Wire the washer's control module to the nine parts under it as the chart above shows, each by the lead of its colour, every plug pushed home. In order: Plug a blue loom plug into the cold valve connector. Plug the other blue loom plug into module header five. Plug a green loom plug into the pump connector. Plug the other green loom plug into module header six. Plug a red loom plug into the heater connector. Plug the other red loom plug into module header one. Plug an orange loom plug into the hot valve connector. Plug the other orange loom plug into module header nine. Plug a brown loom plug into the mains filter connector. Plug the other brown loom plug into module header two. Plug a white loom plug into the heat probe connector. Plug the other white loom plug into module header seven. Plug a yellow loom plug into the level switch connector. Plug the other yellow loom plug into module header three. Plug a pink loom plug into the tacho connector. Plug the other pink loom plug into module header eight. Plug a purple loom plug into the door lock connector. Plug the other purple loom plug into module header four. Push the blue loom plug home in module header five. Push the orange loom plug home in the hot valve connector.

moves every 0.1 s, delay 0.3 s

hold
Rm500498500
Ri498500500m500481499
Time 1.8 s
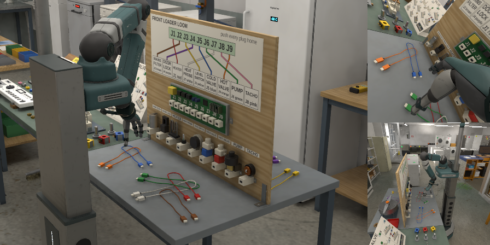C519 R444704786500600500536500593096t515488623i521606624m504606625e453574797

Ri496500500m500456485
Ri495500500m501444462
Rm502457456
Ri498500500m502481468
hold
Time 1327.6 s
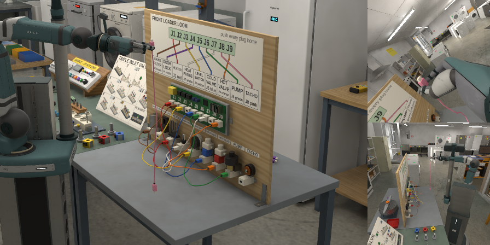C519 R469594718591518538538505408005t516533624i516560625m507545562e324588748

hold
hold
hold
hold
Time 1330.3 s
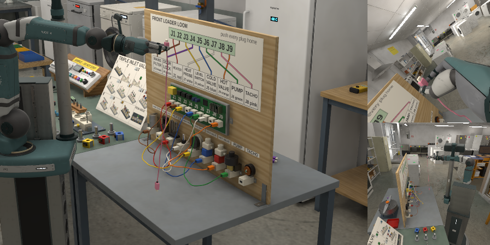C519 R482595718590518540540504409005t516533624i516560625m507545562e336587744

R517524500501499500500
R515527501
R513526500
R508521500
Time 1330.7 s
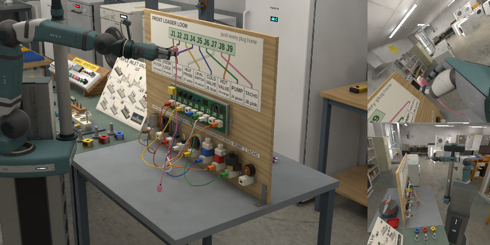C519 R489600719589518541541505409005t516533624i516560625m507545562e344587743

R505514500
R502507500
hold
hold
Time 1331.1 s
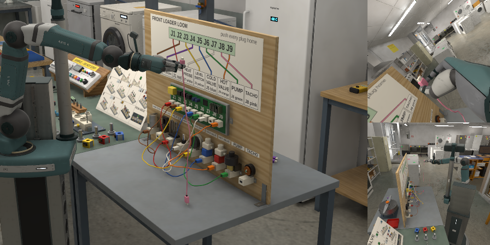C519 R495611719589518542542505409005t516533624i516560625m507545562e350587741

hold
hold
R494510494498501501500
R487522487497502503500
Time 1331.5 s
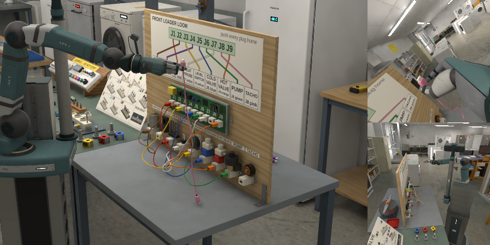C519 R495613719589518542542505409005t516533624i516560625m507545562e351588741

R483531482496503504500
R482536480496503505500
R483539479495503506500
R486540479493503507500
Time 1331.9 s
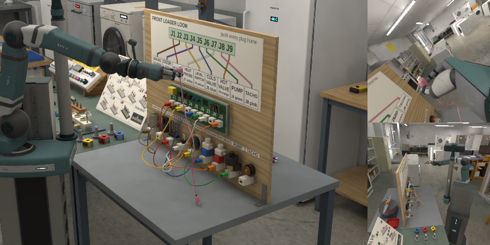C519 R492619715589522540540504408005t516533624i516560625m507545562e350587741

R489541479492502509500
R492542479491501511500
R495543480490500512500
R497543481490499512500
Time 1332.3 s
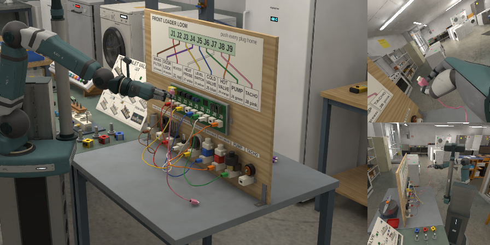C519 R485637706588534533536499407005t516533624i516560625m507545562e350587740

R498544481490498513500
R499544481490497514500
R500544482490497513500
R502544484491496512500
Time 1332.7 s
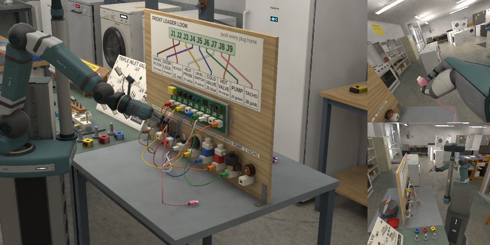C519 R483654699582550528537493407005t516533624i516560625m507545562e356589737

R504545486492495512500
R506547488493495512500
R508547491494494512500
R509547493494493512500
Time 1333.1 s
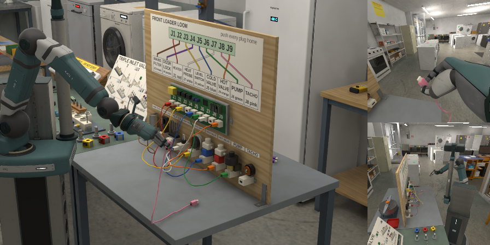C519 R482674692568569524543488411005t516533624i516560625m507545562e366592732

R510546494494493511500t501514496i502484494
R510545494495493510500
R509539495496494508500
R507531497496495507500
